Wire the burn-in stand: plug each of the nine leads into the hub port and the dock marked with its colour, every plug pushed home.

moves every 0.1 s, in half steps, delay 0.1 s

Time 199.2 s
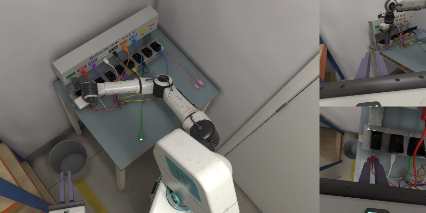C566 R452852399486598517576500565012e536790398 L441819311482517597598504518016e476793176

hold
R496500502500500503500
R493500507502500504500
R492498511
R492498511502500501500
R490500510503500502500
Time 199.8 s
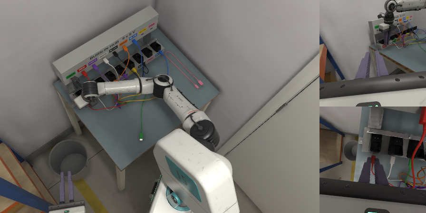C566 R451852401485597517576500565012e536790398 L441819311482517597598504518016e476793176

R489500512
R487500515
R484500518504500505500
R482500522
R482500522
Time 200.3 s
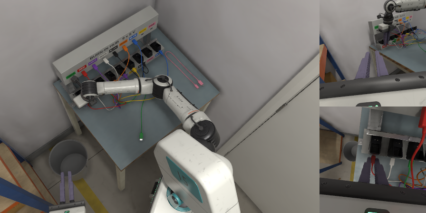C566 R450852402485597518576500565012e535790398 L441819311482517597598504518016e476793176

R483500520
R483500520505500506500
hold
hold
R489500512504500505500
R495500507502500504500
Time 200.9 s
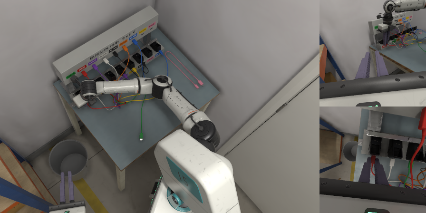C566 R450852402485597518576500565012e535790398 L441819311482517597598504518016e476793176

R500500500502500501500
R502500497500500500500
R503500495
hold
hold
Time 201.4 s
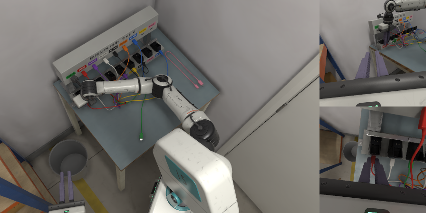C566 R450852402484597518576500565012e535790398 L441819312482517597598504518016e476793176

R500498500500500500500
hold
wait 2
R501500498500500500510
R502500497
R503500495
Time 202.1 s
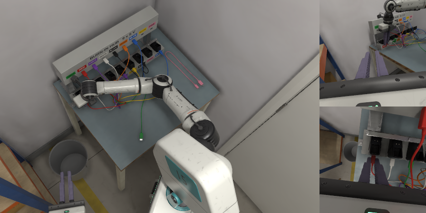C566 R450852402484597518576500565015e535790398 L441819311482517597598504518016e476793176

hold
hold
hold
R501498498
R505492493
R513478485
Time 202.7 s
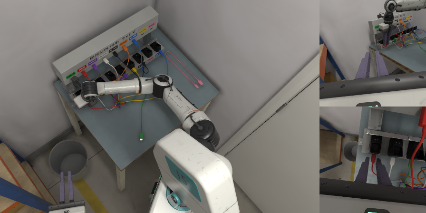C566 R451851401484597518576500565022e536790398 L441819311482517597598504518016e476793176

R524458473
R535442464
R543440464498504499500
R552452478498512496495
R567472503498526496500
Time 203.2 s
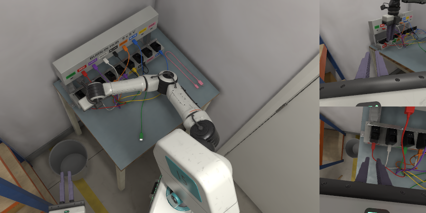C566 R461837393485597518579500562022e541787403 L441819311482517597598504518016e476793176

R585490526495538497500
R602498540492548497500
R610500549493556495500
R612502550493558495500
R612502550494556498500 L500500500
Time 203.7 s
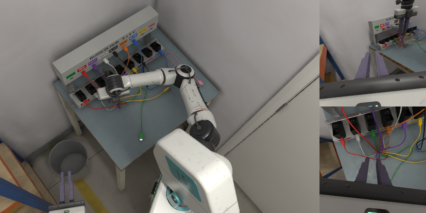C566 R488836404496598518598501520022e563783410 L441819311482517597598504518016e476793176

R613504551494556498500
R615512549494556498500
R613522548493556500500
R612528550493556500500
R612532550493556500500
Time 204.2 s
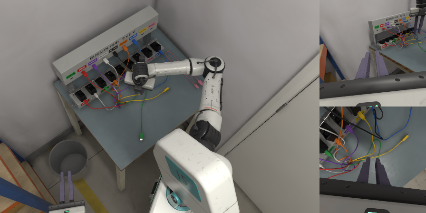C566 R519841417503599512594501467017e591764411 L441819311482517597598504518016e476793176

R610536549494556501500
R609536548496554502500
R599534543496548502500e537438475
R575530533498538503500
R545524522499524502500
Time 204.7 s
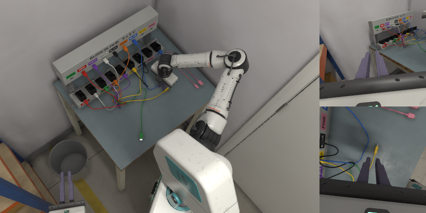C566 R546850429505600505569500428017e604744404 L441819311482517597598504518016e476793176

R522516511500510500500
R506508502500502500500
hold
hold
R499504502
R499510502
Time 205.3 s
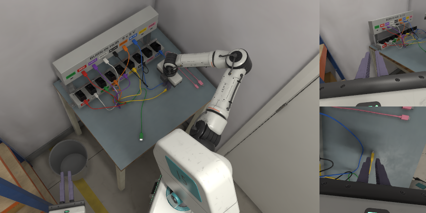C566 R549852430505600505566500425017e604744404 L441819311482517597598504518016e476793176

R500524500
R500536500
R500542500
R500540500
R502528501
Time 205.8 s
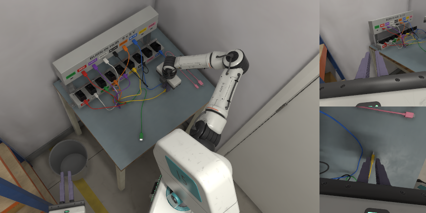C566 R549861430505600504566500425017e601749406 L441819311482517597598504518016e476793176

R500516500
hold
hold
R500500500500500500483
hold
hold
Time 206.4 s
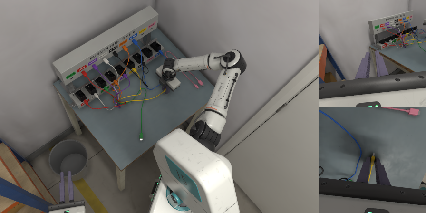C566 R549864430505600505566500425017e601750407 L441819311482517597598504518016e476793176

hold
hold
hold
R500492500
R500478500
R499450502
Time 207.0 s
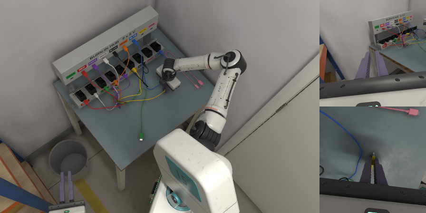C566 R549862430505600505566500425008e601748406 L441819311482517597598504518016e476793176

R498424499498498499500
R497410493498486499500
R492410487500472500500
R488432479500452500500
R484458471498434499500
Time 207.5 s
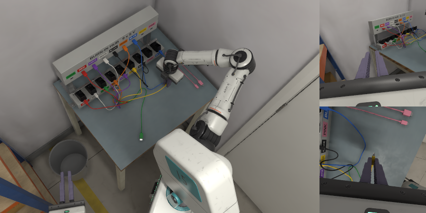C566 R547840428504600506580500441008e607738401 L441819311482517597598504518016e476793176

R480482466498426499500 L503500502
R478494465499422502500e507506497 L508500506501502498500
R478500465499420502500 L520500517501506498500
R481502464499420502500 L534500532503510500500
R480502466500420500500 L551500546503516500500
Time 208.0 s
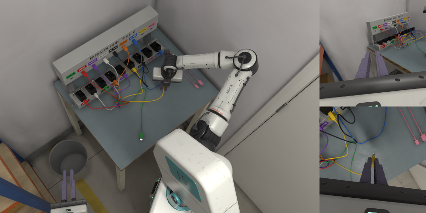C566 R542838418499600507599500510008e608737400 L445819315486516598599503513016e475795178

R480500466500422500500 L561504556504520498500
R478500465499422502500 L569504561504520498500
R478500465499420502500 L575508563504522498500
R479500463500420500500 L574506565504522498500
R481500464500420500500 L573510564504522498500
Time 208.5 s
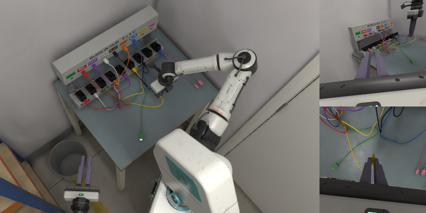C566 R536838409495600505565500576008e607739401 L464820332506512599600501494016e471802191

R480500466499420502500 L573512564506524499500
R480500466499422502500 L575516563507524497500
R479500463500422500500 L575518563505522496500
R479500463500420500500 L573518564504522498500
R480500466500420500500 L574522562504522498500e507526576
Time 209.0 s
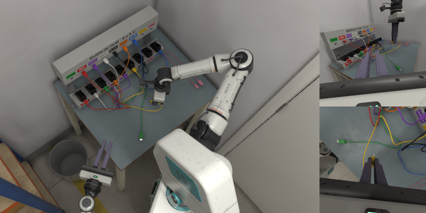C566 R530838399493600500496500600008e605742403 L485825350528507596596500472016e473813211

R480500466500420500500 L574524562504522498500e513524578
R479500463500420500500 L572526561504522498500
R480500466500422500500 L572528561504522498500
R482500470500430500500 L570528560503522500500
R486500475500442500500 L566528556503520500500
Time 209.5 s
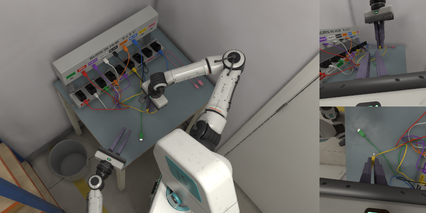C566 R525838390495600495430500572008e600751407 L505832367548502588588499452016e480820233

R490500483500462500500 L554524545503516500500
R494500491498482499500 L538518532503512500500
R498500496497494500500 L523512519
R500500500500498500500 L510506510500502500500
L503502502
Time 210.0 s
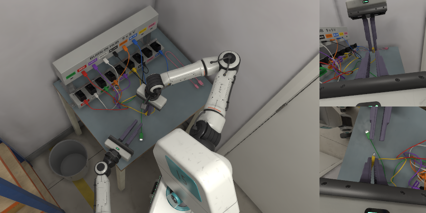C566 R523838387496600494418500557008e598754409 L514836375556499583583500444016e486821246

hold
hold
hold
L504502505
L508502513500502500500
L515500520
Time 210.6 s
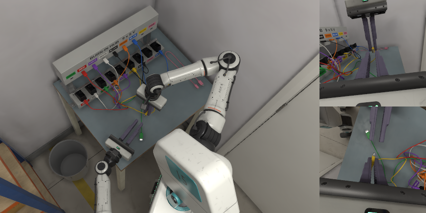C566 R523838387496600494418500557008e597755409 L515836376557499582582500443016e487821248

L517500524
L519502526
L517502524497500500500
L515502520
L511502515
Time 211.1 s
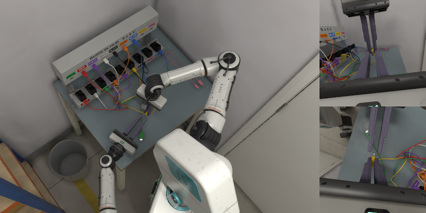C566 R523838387496600494418500557008e597755409 L520837382557500582582500443016e490820254

hold
L500500503
L500500500500500500484
hold
hold
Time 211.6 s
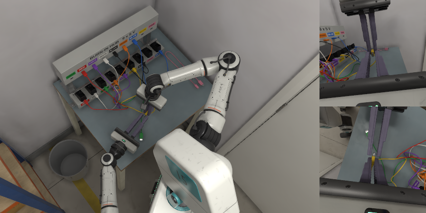C566 R523838387496600494418500557008e597755409 L521837383557500582582500443004e491820255

hold
hold
hold
R500500500500500500522
hold
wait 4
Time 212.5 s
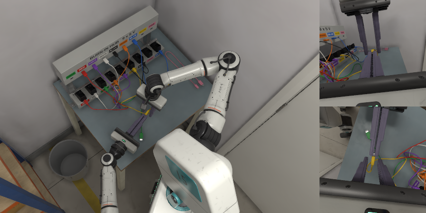C566 R523838387496600494418500557030e597755409 L521837383557500582582500443003e491820255

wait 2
R500500500499500502500 L500498500513500516500e499500502
L500498500527500539500
R500502500496500502500 L500500500542500559500
R500502500494500505500 L500500500553500574500
R502502501491500506500 L502502501559500583500e516508502
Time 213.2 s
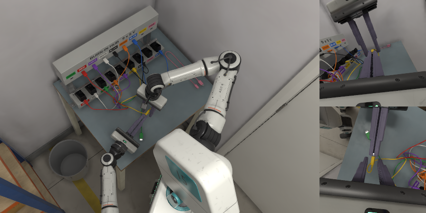C566 R523838387495600492418500557030e599752408 L521837383557500582575540447003e493821255

R502502501490500507500 L500500500561500587500
R500504500490500507500 L500500500561500587500
R500502500491500506500 L500500500559500583500
R500500500495500504500 L502500501546500567500
R500500500498500503470 L500500500532500548500
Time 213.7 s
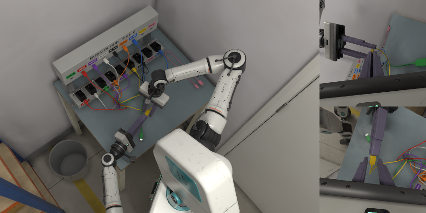C566 R524838388489598483418500557030e602747406 L521837383557500582516598489003e498823256

L500500500517500524500
L500500500506500509500
hold
hold
hold
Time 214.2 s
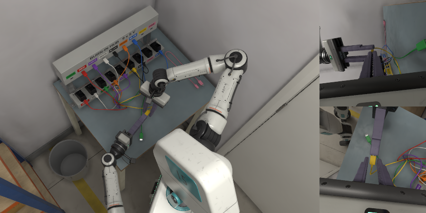C566 R524839387488598483418500557016e602747406 L521837383557500582499600500003e498824256

hold
hold
L500500500498500499513
hold
hold
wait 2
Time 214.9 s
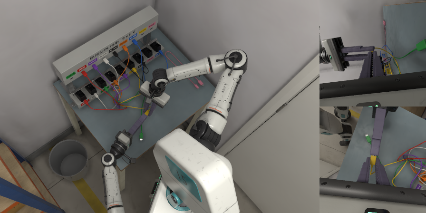C566 R524839388488598483418500557016e602747406 L521837383557501582500600499016e498823256

hold
L496500495
L490500486e488502486
L481502474e483504476
L475500463e483508466
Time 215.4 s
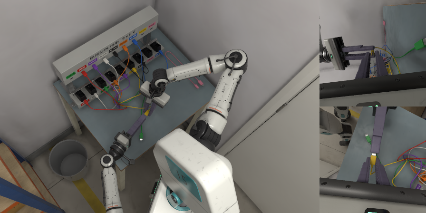C566 R524839387488598483418500557016e602747406 L518837380557501582500600499016e496824253

L471500458e482508460
L471500458
L473500461
L479500471
L488500482
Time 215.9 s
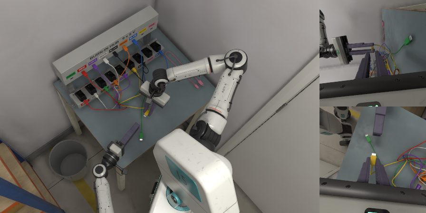C566 R524838387488598483418500557016e602747406 L511837370557501582500600499016e492826243

L496500492
L498500499
hold
hold
hold
R500490500 L495496497500498497500
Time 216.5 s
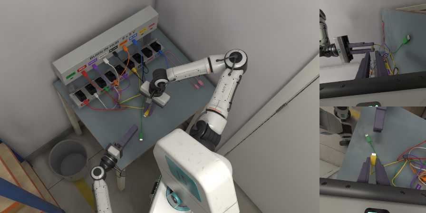C566 R524839388488598483418500557016e602747406 L511837369557501582500600499016e492826242

R499478502 L489492492499496492500
R499454504500502500500 L472484478496492482500
R500432510500506500500e518490488 L453474462491486471500
R500430534498520499500e522486486 L433466445487480459500
R501442564498538499500 L422462437486476451500
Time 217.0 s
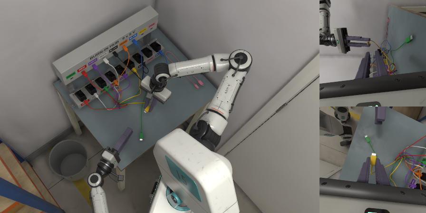C566 R524825391486598484422500563016e606744403 L500831361547495588522597494016e491827230

R501466592500556500500 L417462434485474448500e493498407
R502486612500566500500 L415464433485474448500e490490407
R501498623500572500500 L415470433484474447500e492484411
R500502625503574500500 L415474433485474445500e491476415
R503502624503574500500 L414478431487474446500e487468418
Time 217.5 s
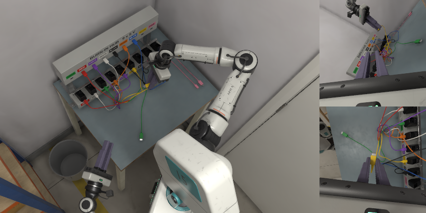C566 R524821421479598493473501596016e608741401 L477822342520493598568573492016e488824205

R503500624503574500500 L415482430485474448500
R501502626503574500500 L415486430485474448500
R500502625503572500500 L415490430484474447500
R500500625503572500500 L417494431484474447500e477436435
R500500625503572500500 L420498433484474450500
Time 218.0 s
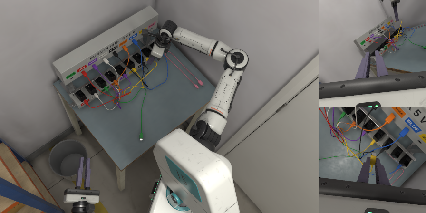C566 R524820455480598508541501591016e600750407 L454819323494505600595531504016e481808184

R499504615503566500500 L431500441487478456500
R497508601503558500500 L443502452491482464500
R491512575503538500500 L465502470495488477500
R484516550504520498500 L483502483496494488500
R480518535
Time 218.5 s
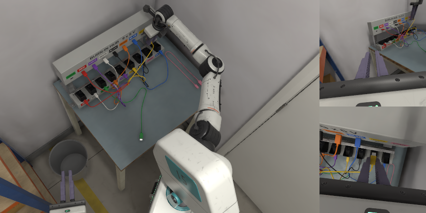C566 R523823478485598516576501565016e581771412 L441819312482516597598504517016e476794176

R481518523 L498500499
R487512515
R491506509
hold
hold
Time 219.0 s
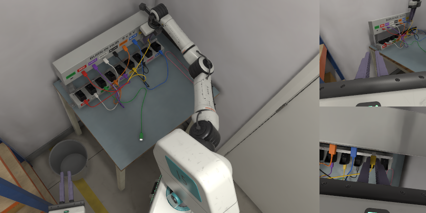C566 R520826482486598517576500565016e574773412 L441819311482517597598503517016e476793176

R500500500
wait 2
R497500505
R493500510
R491500513502500501500
R491500513
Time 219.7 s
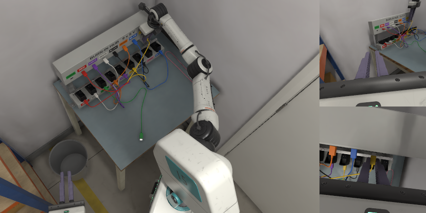C566 R519826483486598517576500565016e572774412 L441819311482517597598503517016e476793176

R489502512502500501500
R487502515503500502500
R484502518
R483502520505500503500
R483502520
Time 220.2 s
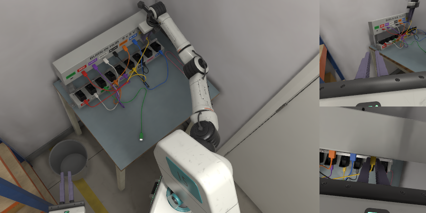C566 R518825485486598516576500565016e567773412 L441819311482516597598504517016e476793176

hold
hold
hold
hold
R491502509505500503500
R497502505503500502500
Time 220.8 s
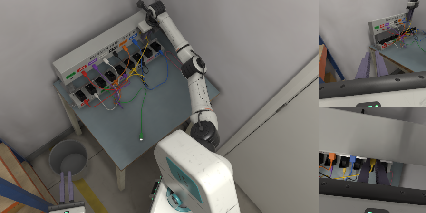C566 R517825485486598517576500565016e567773412 L441819311482516597598504517016e476793176

R499500502
R501500498500500500500
hold
R501500498
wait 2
R502500497500500500510
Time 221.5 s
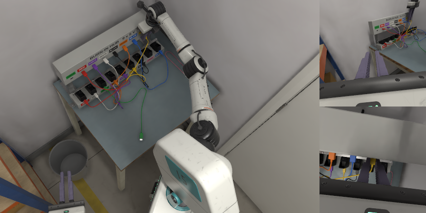C566 R517825485486597517576500564016e569773412 L441819311482517597598503517016e476793176

hold
hold
R502500497
hold
hold
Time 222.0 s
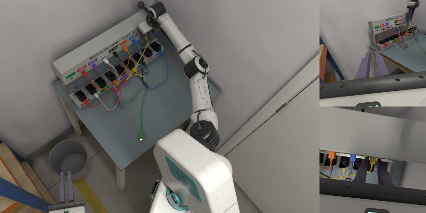C566 R518826485486597517576500564026e570773412 L441819311482516597598504517016e476793176

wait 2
R500498500
R502494497
R507484493
R512472486500498500500
R520470482499488502500
R528476478497474500500
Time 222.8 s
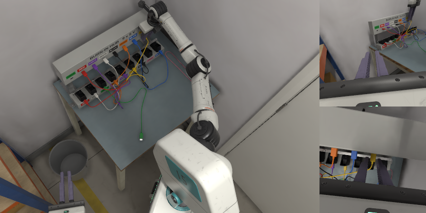C566 R520821483485597517575500566026e575772413 L441819311482516597598503517016e476793176

R539486473496456499494
R546496469496438499500
R554498465494428501500
R558500463494424498500
R558500463494424498500
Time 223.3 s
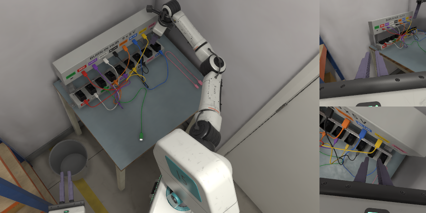C566 R532819475480598505533502594020e590764411 L441819311482516597598504517016e476793176

R557500462494424498500
R558500463495422497500
R558500463496422495500
R558506463496422495500
R559512461498422496500
